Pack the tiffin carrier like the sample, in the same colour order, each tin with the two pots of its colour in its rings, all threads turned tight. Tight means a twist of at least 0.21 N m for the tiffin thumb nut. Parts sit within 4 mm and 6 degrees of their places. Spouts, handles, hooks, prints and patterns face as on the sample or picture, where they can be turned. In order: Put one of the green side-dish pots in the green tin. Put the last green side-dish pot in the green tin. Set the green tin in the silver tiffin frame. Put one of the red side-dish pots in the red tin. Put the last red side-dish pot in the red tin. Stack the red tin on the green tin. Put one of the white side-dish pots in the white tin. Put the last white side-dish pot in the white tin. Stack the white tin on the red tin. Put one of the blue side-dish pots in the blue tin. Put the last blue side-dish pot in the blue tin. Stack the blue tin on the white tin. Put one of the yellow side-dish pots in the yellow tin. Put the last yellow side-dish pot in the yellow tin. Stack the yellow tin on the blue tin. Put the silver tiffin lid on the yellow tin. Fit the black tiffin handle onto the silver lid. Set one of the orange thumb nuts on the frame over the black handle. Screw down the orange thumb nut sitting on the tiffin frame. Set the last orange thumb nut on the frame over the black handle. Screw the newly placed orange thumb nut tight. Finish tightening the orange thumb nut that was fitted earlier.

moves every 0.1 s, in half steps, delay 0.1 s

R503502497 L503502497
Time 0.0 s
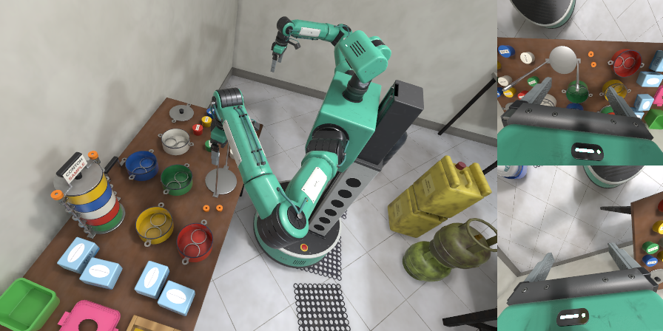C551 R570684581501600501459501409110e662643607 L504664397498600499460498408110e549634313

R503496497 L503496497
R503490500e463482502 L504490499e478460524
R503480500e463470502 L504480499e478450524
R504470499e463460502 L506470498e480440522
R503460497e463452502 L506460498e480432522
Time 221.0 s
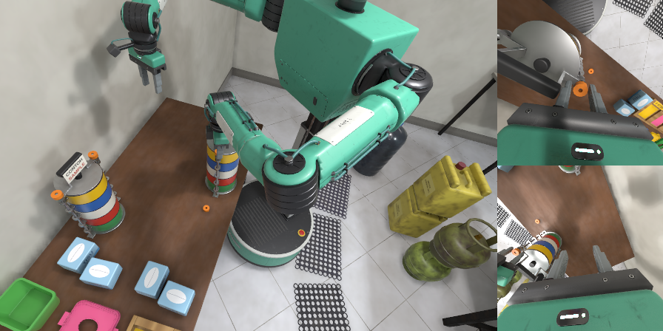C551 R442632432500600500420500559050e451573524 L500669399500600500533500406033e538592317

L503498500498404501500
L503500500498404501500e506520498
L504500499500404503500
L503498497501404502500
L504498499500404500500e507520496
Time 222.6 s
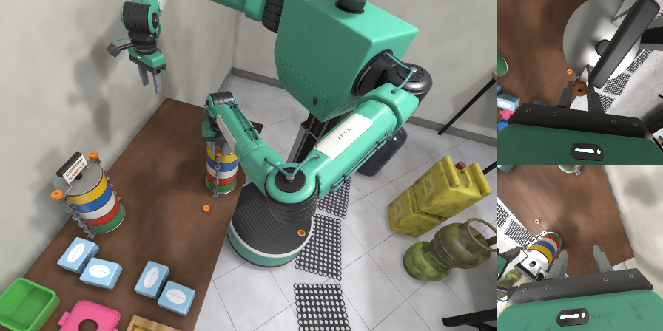C551 R441632432500600500420500559050e451573524 L500670399501600500600499507026e540600316

L503500500
L503502500
L503504500500524500500
L503504500500568500500
L503504500501602502500e491474502
L503504500501614502500
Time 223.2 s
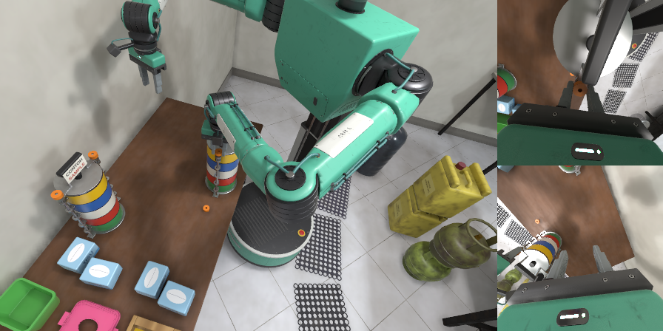C551 R441632432500600500420500559050e451573524 L500670399500600500594500467026e539597317

L503504500500614500500
L503504500500614500500e491476505
L503504500500616500500
L503504500500616500500
L503504500502616499500
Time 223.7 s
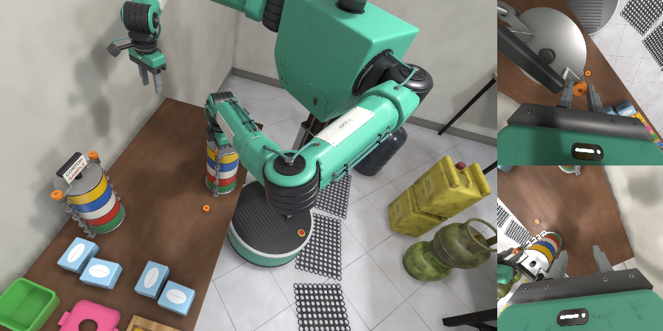C551 R441632432500600500420500559050e451573524 L500670399500600500520500402026e537591317

L503502500502616499500e492480506
L503502500500614500500
L503502500500614500500e492478506
L503502500502616499500
L504502502502616499500
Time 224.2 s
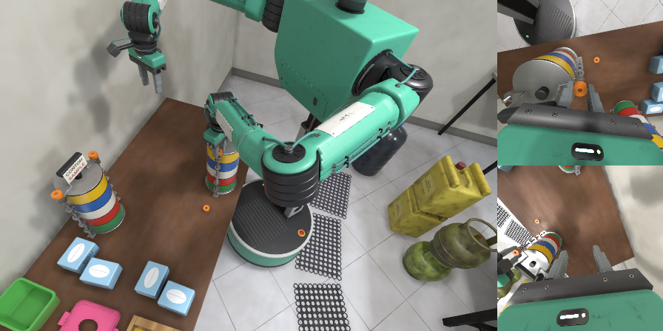C551 R441632432500600500420500559050e451573524 L500670399500600500420500440026e536585318

L503502503500614500500e494484505
L503502503500616500500
L503502503502616499500e495482504
L504502502502616499500
L504502502500616500500
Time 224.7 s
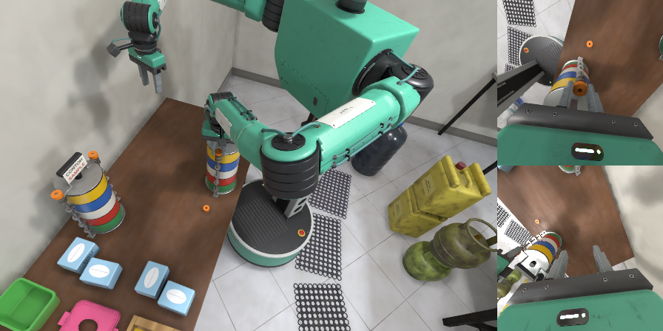C551 R441632432500600500420500559050e451572525 L500670399500600500407500538026e534580320

L504502502500614500500
Re499500496 L504502502502614499500e495486507
L504502502502614499500
L504502502500616500500
L504500502500616500500e495488507
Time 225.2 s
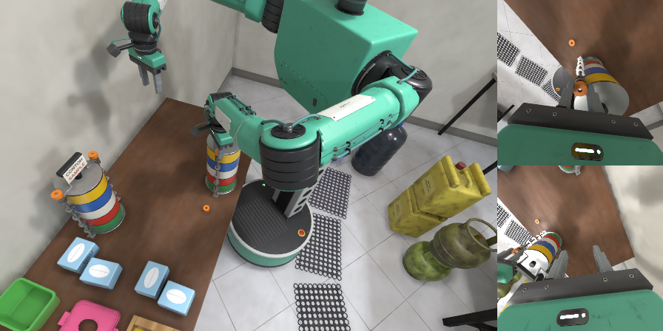C551 R441632432500600500420500559050e451572525 L500670399500600500474500597026e533577321

L504500502500614500500
L504500502500614500500
L504500502500614500500e497492505
L504500502500614500500
L504500502500590500500
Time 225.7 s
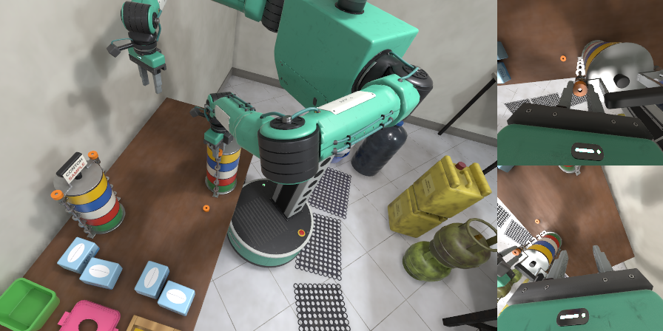C551 R441632432500600500420500559050e451572524 L500670399500600500576500566026e532573322

L504500502500546500500
L504500502500514500500
hold
hold
L504500502500492500510e498498501
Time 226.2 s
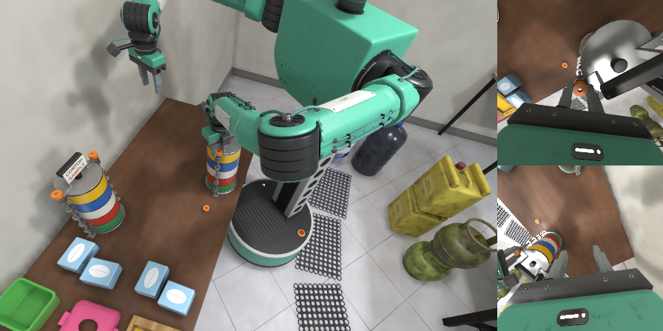C551 R441632432500600500420500559050e451572525 L500670399500600500583500556026e532573323

L503500500500478500507e498500501
Re498506494 L503498500500442500500
L502498499500406500500
L503498497500390500500e503510495
L503498497500386500500
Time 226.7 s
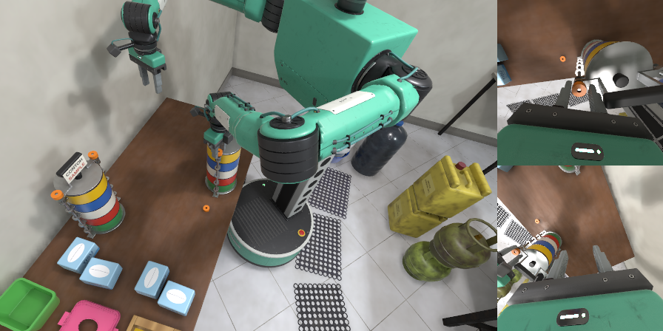C551 R441632432500600500420500559050e451572524 L500670399500600500528500596033e533574322

L503500500500386500500
L504500502498386501500e502512496
L503498500498386501500
L504498499500386500500
L504500499500386500500e505516491
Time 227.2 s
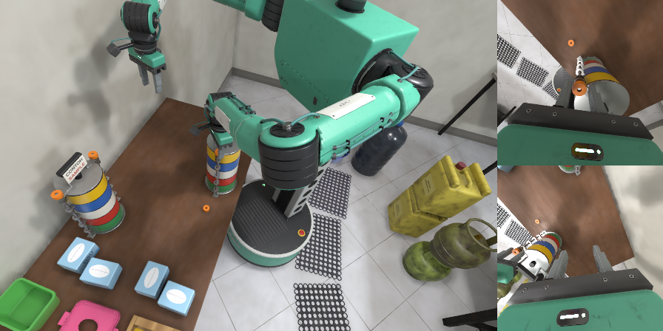C551 R441632432500600500420500559050e451572524 L500670400500600500432500573033e534578321

L503498497500386500500
L502498499498386501500
L503498500498386501500e502514499
L504500502500388500500
L503498500500386500500
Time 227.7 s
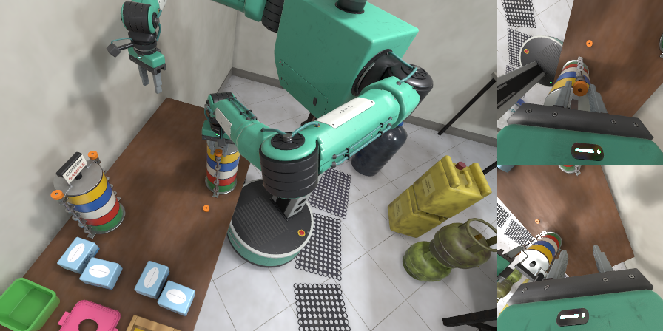C551 R441632432500600500420500559050e451572524 L500670400500600500401500489033e535582320

L503498497500386500500e505518496
L503500497500386500500
L503500500500386500500
L503498500500386500500e505518496
L504498499500386500500
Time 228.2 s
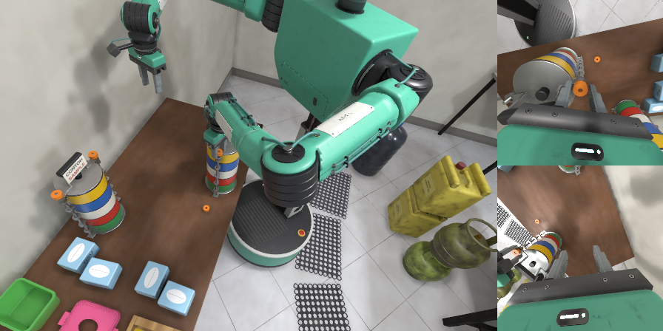C551 R441632432500600500420500559050e451572524 L500670400500600500458500409033e536587318

L504498499500386500500
L504500499500386500500e507526496
L503500500498388501500
L502498499498388501500e506522498
L503498500500386500500
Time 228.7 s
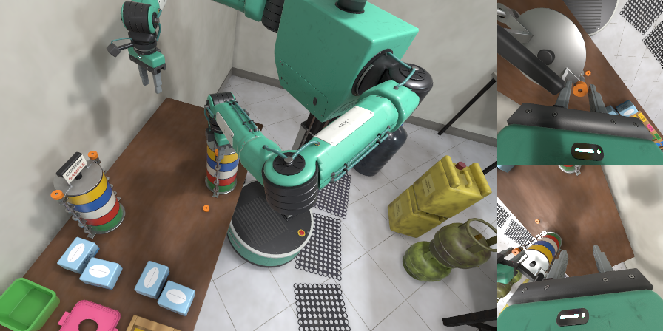C551 R441632432500600500420500559050e451572524 L500670400500600500556500417033e538593317

L504498499500386500500e507522496
L503500500498386501500
L504500499498386501500
L503498500501394502500e510528497
L503498497501432502500
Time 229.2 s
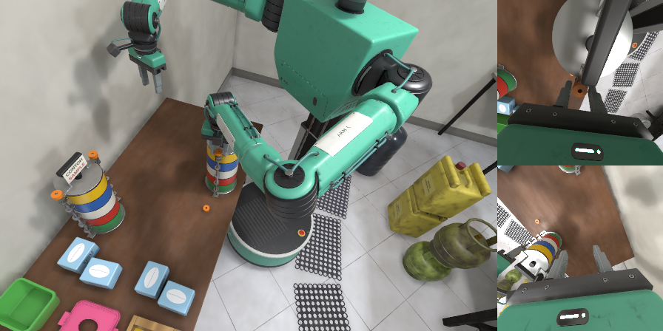C551 R441632432500600500420500559050e451572524 L500670400500600500600500504033e540600316

L502498499500474500500
hold
hold
L504498499500508500492
L504498499500522500500
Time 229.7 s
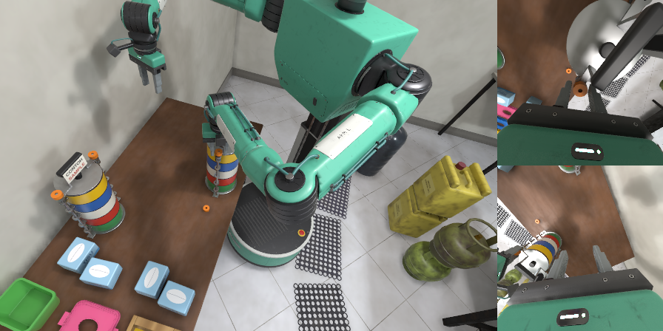C551 R441632432500600500420500559050e451572524 L500670400501600500599499513027e540600316

L504498499501558502492
L503498500501592502500e493474501
L503498500500610500500
L503498500500614500500
L503498500500614500500e491476505
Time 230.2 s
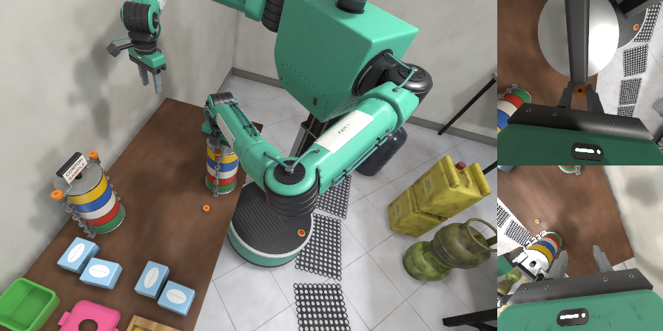C551 R441632432500600500420500559050e451572524 L500670399500600500580500440025e538595317

L503498500500614500500
L503498500500614500500e491474505
L503498500500616500500
L503498500500616500500
L503498500500614500500e492478506
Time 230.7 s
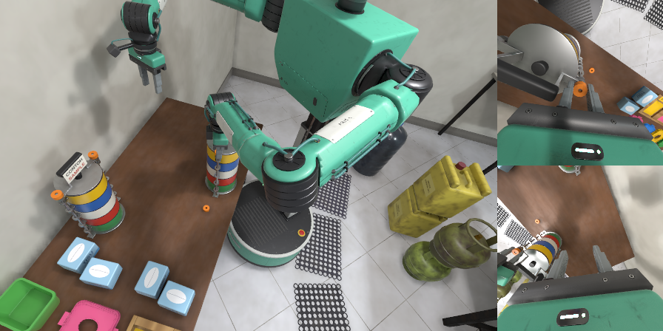C551 R441632432500600500420500559050e451572524 L500670399500600500479500402025e537589318

L503498500500614500500
L501498502500614500500
L501498502500614500500e494480505
L501498502500616500500
L503496503500616500500
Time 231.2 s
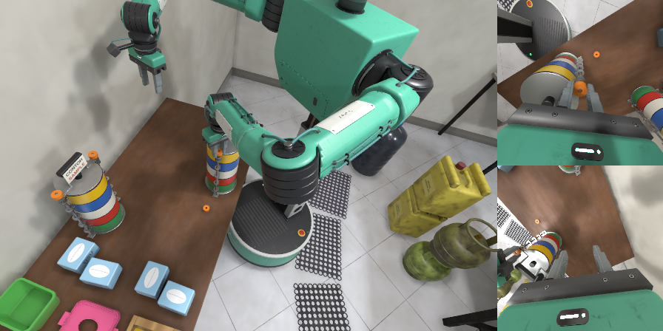C551 R441632432500600500420500559050e451572525 L500670399500600499409500459025e535583319

L503496503500614500500e495482504
L503496503502614499500
L503496503502614499500
L504496502502614499500e495486504
L504496502502616499500
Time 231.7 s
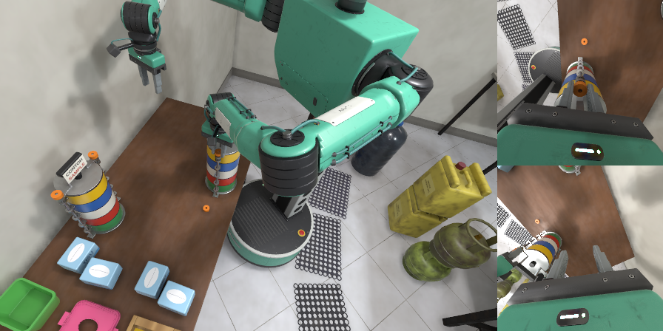C551 R441632432500600500420500559050e451572525 L500670399500600499418500557025e534579321

L504496502502616499500e497486505
L504496502502614499500
L504496502500614500500e495484507
L504496502500614500500
L504496502500614500500
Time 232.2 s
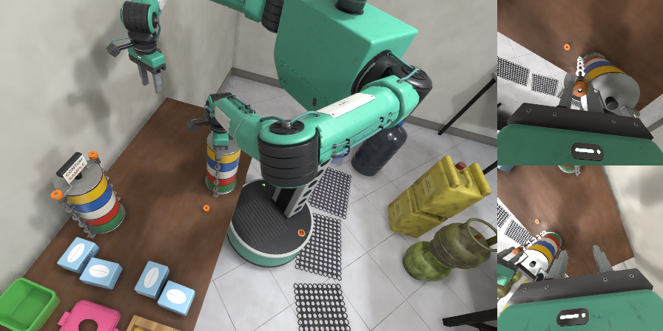C551 R441632432500600500420500559050e451572525 L500670399500600500518500598025e533575322

L504496502500616500500
L504496502500616500500e497488505
L504496502500608500500
L504496502500568500500
L504496502500526500500
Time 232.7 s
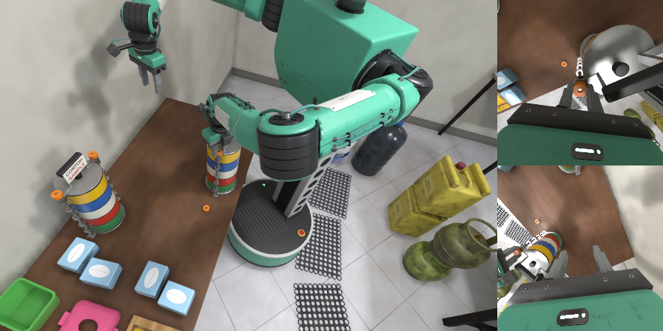C551 R441632432500600500420500559050e451572525 L500671399500600500584500554025e532573323

hold
hold
L503496500500492500510
L503498500500478500508
L504498499500440500500
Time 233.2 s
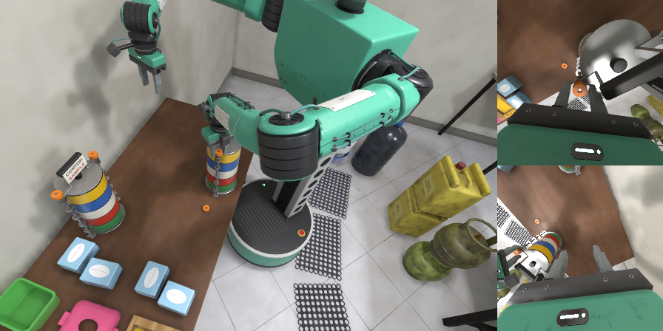C551 R441632432500600500420500559050e451572525 L500670400500600500581500559034e532573323

L504500499500406500500e503510495
L503500497500390500500
L502498499498386501500
L503498500498386501500e502510496
L503498500500386500500
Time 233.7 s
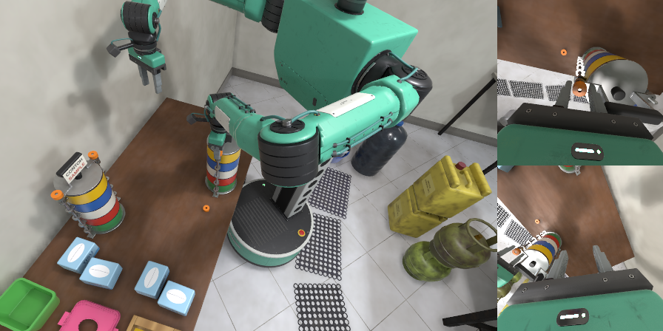C551 R441632432500600500420500559050e451572524 L500670399500600500500500600033e533576322

L503498500500386500500e503514495
L504500499500386500500
L504500499500386500500e503514495
L503498497500386500500
L502498499500386500500e502510499
